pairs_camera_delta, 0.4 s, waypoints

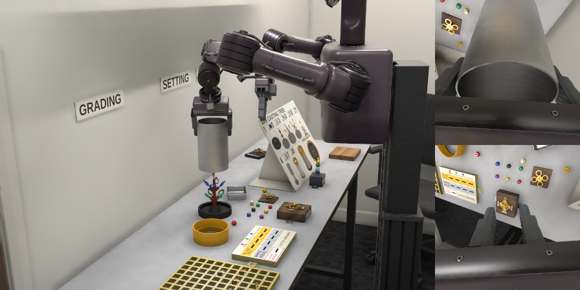R 156 -102 1805, -7 98 -18, 22 19 96, 30. L -15 -45 1679, 5 81 59, -100 0 9, 100. Base. Camera 696, -2 -96 -27

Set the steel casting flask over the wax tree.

R: position x=+1 y=+0 z=+0 rotation rx=+0.0 ry=+0.0 rz=+0.1 | L: position x=+3 y=+92 z=+22 rotation rx=+0.1 ry=+0.1 rz=-0.3 grip=-10 | base forward=+0 left=+0 turn_left=+0.0
